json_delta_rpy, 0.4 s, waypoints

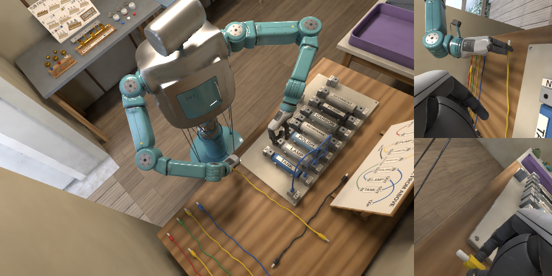R 423 -11 46, 2 0 -100, -39 92 0, 2, tips 15 34 124, 17 59 125, 6 44 71. L 467 218 193, 53 1 -85, -1 100 0, 17, tips 15 -24 124, 15 -70 125, 6 -43 74. Base. Camera 838 -101 1147, -50 4 -87, 41 89 -20

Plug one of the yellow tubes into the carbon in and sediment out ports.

{"right": {"position": {"x": 1.6, "y": -12.5, "z": 92.7}, "rotation": {"roll": 5.7, "pitch": -11.1, "yaw": 1.3}, "grip": 0.00, "thumb": {"thumb_x": 1.9, "thumb_y": 16.8, "thumb_z": -4.7}, "index": {"index_x": 1.6, "index_y": -15.0, "index_z": -4.8}, "middle": {"middle_x": 0.0, "middle_y": 0.1, "middle_z": -4.4}}, "left": {"position": {"x": 0.1, "y": 0.1, "z": 0.2}, "thumb": {"thumb_x": 0.8, "thumb_y": 0.6, "thumb_z": -0.5}, "index": {"index_x": -0.1, "index_y": 0.7, "index_z": -0.3}, "middle": {"middle_x": 0.0, "middle_y": -0.1, "middle_z": 0.2}}, "base": {"forward": 0.1, "left": 0.1, "turn_left": 0.0}}
